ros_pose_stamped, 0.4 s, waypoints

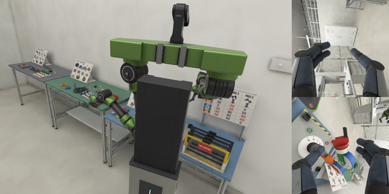R 676 -30 1202, -48 61 -63, -37 51 78, 78, tips 0 -48 146, 12 47 147, -12 47 147. L 181 660 1258, 22 97 -7, -2 -7 -100, 49, tips 0 34 146, 12 -33 146, -12 -32 146. Base. Camera -802 -149 1842, 86 29 -41, 34 -94 6
right_pose: {position: {x: 0.6761, y: -0.0304, z: 1.2021}, orientation: {x: 0.285, y: -0.856, z: -0.406, w: 0.147}}
right_gripper: {position: 0.0780}
right_thumb: {thumb_x: 0.0000, thumb_y: -0.0480, thumb_z: 0.1456}
right_index: {index_x: 0.0115, index_y: 0.0470, index_z: 0.1468}
right_middle: {middle_x: -0.0115, middle_y: 0.0471, middle_z: 0.1471}
left_pose: {position: {x: 0.1810, y: 0.6604, z: 1.2579}, orientation: {x: -0.728, y: 0.082, z: -0.075, w: 0.677}}
left_gripper: {position: 0.0494}
left_thumb: {thumb_x: 0.0000, thumb_y: 0.0340, thumb_z: 0.1458}
left_index: {index_x: 0.0115, index_y: -0.0325, index_z: 0.1464}
left_middle: {middle_x: -0.0115, middle_y: -0.0325, middle_z: 0.1464}
base: {forward: 0.0000, left: 0.0000, turn_left: 0.000}

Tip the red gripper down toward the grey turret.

right_pose: {position: {x: 0.6800, y: -0.0203, z: 1.2110}, orientation: {x: 0.340, y: -0.856, z: -0.358, w: 0.154}}
right_gripper: {position: 0.0784}
right_thumb: {thumb_x: 0.0000, thumb_y: -0.0475, thumb_z: 0.1462}
right_index: {index_x: 0.0115, index_y: 0.0473, index_z: 0.1468}
right_middle: {middle_x: -0.0115, middle_y: 0.0474, middle_z: 0.1471}
left_pose: {position: {x: 0.1809, y: 0.6609, z: 1.2577}, orientation: {x: -0.728, y: 0.082, z: -0.075, w: 0.677}}
left_gripper: {position: 0.0492}
left_thumb: {thumb_x: 0.0000, thumb_y: 0.0338, thumb_z: 0.1454}
left_index: {index_x: 0.0115, index_y: -0.0328, index_z: 0.1464}
left_middle: {middle_x: -0.0115, middle_y: -0.0328, middle_z: 0.1465}
base: {forward: 0.0000, left: -0.0001, turn_left: 0.000}
